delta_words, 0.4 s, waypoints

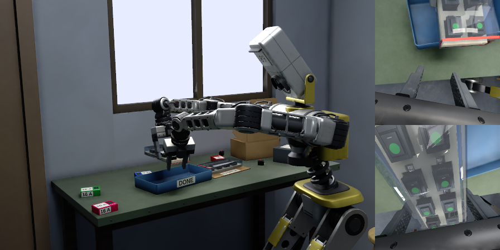R -86 414 1801, 15 96 -22, 82 0 57, 89. L -54 427 1659, -14 88 45, 96 0 30, 50. Base. Camera 557, 0 16 99, 100 3 0

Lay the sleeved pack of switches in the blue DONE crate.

R right 9 up 3 away 23 ccw 29 close 3 L right 0 tipaway 0 B500500500
